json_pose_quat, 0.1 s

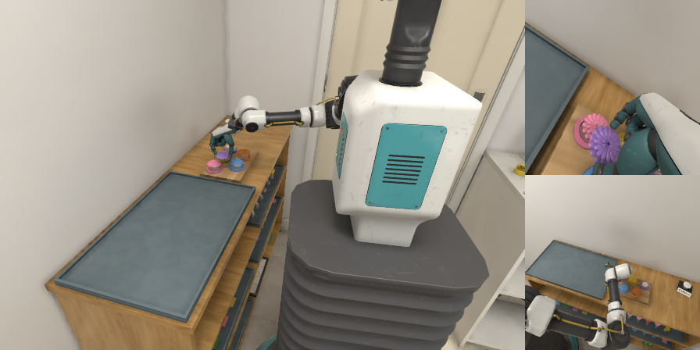R 443 -497 97, 1 0 -100, 97 -24 1, 34, tips 15 11 125, 15 76 125, 6 44 66, -10 41 59, -22 40 54. Base. Camera 171 539 650, 9 -85 -52, -99 -13 4
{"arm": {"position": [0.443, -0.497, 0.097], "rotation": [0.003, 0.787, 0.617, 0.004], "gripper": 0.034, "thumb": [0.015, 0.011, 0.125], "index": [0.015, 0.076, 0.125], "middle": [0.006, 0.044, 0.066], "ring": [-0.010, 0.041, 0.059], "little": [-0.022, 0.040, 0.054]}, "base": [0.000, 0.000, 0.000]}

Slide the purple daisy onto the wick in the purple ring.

{"arm": {"position": [0.445, -0.544, 0.098], "rotation": [0.003, 0.838, 0.546, -0.001], "gripper": 0.020, "thumb": [0.016, 0.017, 0.125], "index": [0.016, 0.071, 0.124], "middle": [0.006, 0.045, 0.066], "little": [-0.021, 0.040, 0.054]}}
